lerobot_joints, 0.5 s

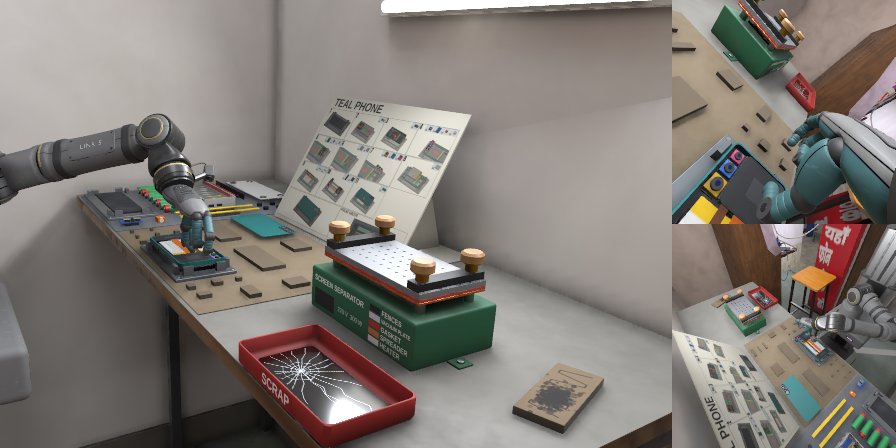R joints -73 91 -106 112 50 75 51, 431 -55 37, 0 -15 -99, -1 -99 15, 32, tips 13 8 91, 13 70 92, 6 36 63. Torso joints 397. Base. Camera 98 -946 353, 53 80 -26, 84 -54 4
{"j1.pos": -73.3, "j2.pos": 90.9, "j3.pos": -105.9, "j4.pos": 112.0, "j5.pos": 49.6, "j6.pos": 75.2, "j7.pos": 51.0, "grip.pos": 40, "thumb_x.pos": 12.8, "thumb_y.pos": 8.5, "thumb_z.pos": 91.1, "index_x.pos": 13.0, "index_y.pos": 70.0, "index_z.pos": 91.8, "middle_x.pos": 5.6, "middle_y.pos": 36.4, "middle_z.pos": 62.5, "t1.pos": 396.9, "forward.pos": 0.0, "left.pos": 0.0, "turn_left.pos": 0.0}

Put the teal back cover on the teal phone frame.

{"j1.pos": -72.6, "j2.pos": 88.8, "j3.pos": -108.6, "j4.pos": 110.6, "j5.pos": 47.2, "j6.pos": 76.6, "j7.pos": 49.9, "grip.pos": 40, "thumb_x.pos": 13.4, "thumb_y.pos": 7.8, "thumb_z.pos": 91.1, "index_x.pos": 12.2, "index_y.pos": 70.5, "index_z.pos": 92.5, "middle_x.pos": 5.6, "middle_y.pos": 36.4, "middle_z.pos": 62.7, "t1.pos": 397.0, "forward.pos": 0.0, "left.pos": -0.1, "turn_left.pos": 0.0}
